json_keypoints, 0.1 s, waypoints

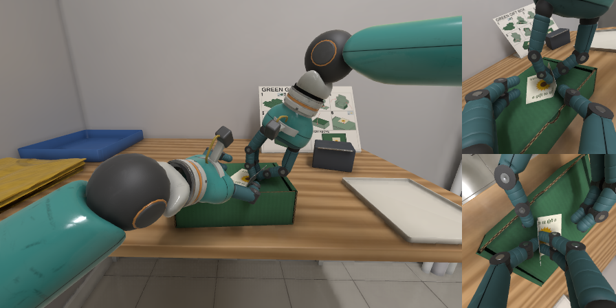R 591 -58 94, 23 39 -89, 48 75 45, 0, tips 0 -6 144, 12 5 146, -12 6 146. L 572 -15 98, 83 -47 -29, -55 -74 -38, 61, tips 0 40 145, 12 -38 147, -12 -38 147. Base. Head 0 18. Camera 202 0 261, 95 0 -31, 0 -100 0
{"right": {"points": [563.0, -104.5, 200.8, 586.1, -65.8, 89.2, 595.8, -50.7, 98.2], "thumb": [0.0, -5.9, 144.1], "index": [11.5, 5.0, 146.0], "middle": [-11.5, 5.7, 145.6]}, "left": {"points": [472.6, 41.7, 132.9, 550.0, -44.8, 82.7, 594.8, 14.7, 113.7], "thumb": [0.0, 39.5, 145.4], "index": [11.5, -38.2, 146.5], "middle": [-11.5, -38.3, 146.6]}, "base": [0.0, 0.0, 0.000], "head": [-0.001, 0.315]}

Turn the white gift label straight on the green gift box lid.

{"right": {"points": [562.4, -105.2, 200.9, 585.5, -66.6, 89.2, 595.2, -51.6, 98.2], "thumb": [0.0, 19.8, 127.3], "index": [11.5, -17.8, 133.4], "middle": [-11.5, -14.9, 134.2]}, "left": {"points": [459.3, 50.7, 139.3, 535.5, -36.8, 88.6, 581.3, 22.7, 119.8], "thumb": [0.0, 40.5, 144.8], "middle": [-11.5, -38.5, 146.1]}, "base": [0.8, -0.4, 0.000], "head": [-0.001, 0.323]}
